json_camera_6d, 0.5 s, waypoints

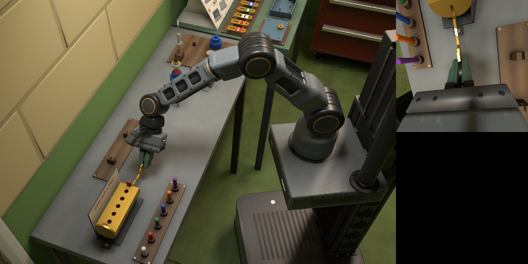R -164 95 1332, -18 94 28, -94 -25 23, 5. Base. Camera 1128, -1 -64 -76
{"arm": {"position": [-0.164, 0.095, 1.332], "rotation": [-0.288, 0.222, -0.931, -0.939, -0.254, 0.231], "gripper": 0.005}, "base": [0.000, 0.000, 0.000]}

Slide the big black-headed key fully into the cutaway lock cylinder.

{"arm": {"position": [-0.187, 0.143, 1.291], "rotation": [-0.287, 0.222, -0.932, -0.940, -0.254, 0.229], "gripper": 0.000}, "base": [0.000, 0.000, 0.000]}
